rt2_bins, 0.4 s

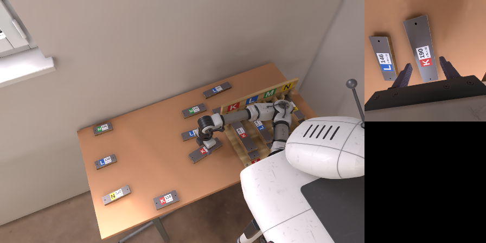R 588 134 56, 0 0 -100, -98 -19 0, 70. Base. Camera 11 433 1322, 51 -17 -84, -38 -93 -5

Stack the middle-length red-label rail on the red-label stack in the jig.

0 128 129 102 128 128 128 92 128 128 128
